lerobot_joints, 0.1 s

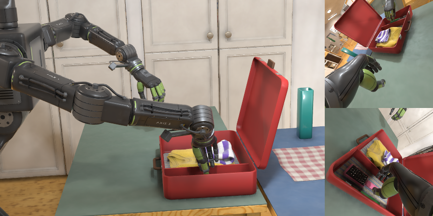R joints 72 32 -84 44 122 -64 -98, 609 -223 66, 19 2 -98, -4 100 2, 30, tips 15 24 125, 21 69 126, 4 70 126, -12 70 121, -28 72 109. L joints 104 71 -123 115 78 -30 6, 457 256 145, 8 -1 -100, -75 66 -6, 30, tips 15 -24 124, 21 -69 125, 4 -70 125, -12 -70 122, -28 -72 109. Torso joints 419. Base. Camera 456 -1636 672, 2 96 -28, 100 -4 -5
{"right_j1.pos": 71.6, "right_j2.pos": 32.3, "right_j3.pos": -83.5, "right_j4.pos": 44.2, "right_j5.pos": 121.6, "right_j6.pos": -64.4, "right_j7.pos": -98.0, "right_grip.pos": 31, "right_thumb_x.pos": 15.5, "right_thumb_y.pos": 24.4, "right_thumb_z.pos": 125.0, "right_index_x.pos": 21.5, "right_index_y.pos": 69.4, "right_index_z.pos": 125.5, "right_middle_x.pos": 3.9, "right_middle_y.pos": 69.7, "right_middle_z.pos": 125.6, "right_ring_x.pos": -12.1, "right_ring_y.pos": 69.7, "right_ring_z.pos": 121.1, "right_little_x.pos": -27.7, "right_little_y.pos": 71.8, "right_little_z.pos": 109.3, "left_j1.pos": 103.7, "left_j2.pos": 70.9, "left_j3.pos": -122.6, "left_j4.pos": 115.3, "left_j5.pos": 78.2, "left_j6.pos": -30.0, "left_j7.pos": 6.5, "left_grip.pos": 31, "left_thumb_x.pos": 15.1, "left_thumb_y.pos": -24.2, "left_thumb_z.pos": 124.2, "left_index_x.pos": 20.9, "left_index_y.pos": -69.2, "left_index_z.pos": 125.3, "left_middle_x.pos": 3.8, "left_middle_y.pos": -69.6, "left_middle_z.pos": 125.2, "left_ring_x.pos": -12.4, "left_ring_y.pos": -69.9, "left_ring_z.pos": 121.6, "left_little_x.pos": -27.8, "left_little_y.pos": -71.7, "left_little_z.pos": 109.3, "t1.pos": 418.7, "forward.pos": 0.0, "left.pos": 0.0, "turn_left.pos": 0.0}

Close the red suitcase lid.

{"right_j1.pos": 72.7, "right_j2.pos": 33.1, "right_j3.pos": -83.3, "right_j4.pos": 45.8, "right_j5.pos": 121.0, "right_j6.pos": -65.1, "right_j7.pos": -96.4, "right_grip.pos": 31, "right_thumb_x.pos": 14.5, "right_thumb_y.pos": 24.4, "right_thumb_z.pos": 124.9, "right_index_x.pos": 21.5, "right_index_y.pos": 69.4, "right_index_z.pos": 125.5, "right_middle_x.pos": 3.9, "right_middle_y.pos": 69.2, "right_middle_z.pos": 125.6, "right_ring_x.pos": -12.1, "right_ring_y.pos": 69.8, "right_ring_z.pos": 121.1, "right_little_x.pos": -27.7, "right_little_y.pos": 72.0, "right_little_z.pos": 109.3, "left_j1.pos": 103.7, "left_j2.pos": 70.9, "left_j3.pos": -122.6, "left_j4.pos": 115.3, "left_j5.pos": 78.1, "left_j6.pos": -30.0, "left_j7.pos": 6.5, "left_grip.pos": 32, "left_thumb_x.pos": 15.1, "left_thumb_y.pos": -24.3, "left_thumb_z.pos": 124.2, "left_index_x.pos": 20.8, "left_index_y.pos": -69.9, "left_index_z.pos": 125.4, "left_middle_x.pos": 3.8, "left_middle_y.pos": -69.9, "left_middle_z.pos": 125.7, "left_ring_x.pos": -12.0, "left_ring_y.pos": -69.5, "left_ring_z.pos": 121.2, "left_little_x.pos": -27.0, "left_little_y.pos": -72.1, "left_little_z.pos": 108.9, "t1.pos": 418.6, "forward.pos": -0.2, "left.pos": 0.0, "turn_left.pos": 0.0}
